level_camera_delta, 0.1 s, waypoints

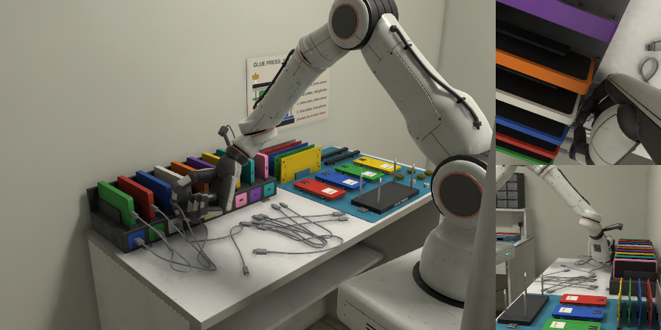R -199 483 1059, -90 15 -41, 15 99 3, 0, tips 21 54 153, 26 80 156, 9 64 89, -14 61 80, -31 59 72. Base. Camera 572, -1 34 94, 100 2 0

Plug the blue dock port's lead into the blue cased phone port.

R497497505494500494500t507519491i504482489m500500500r500499501l500500501 B501499500
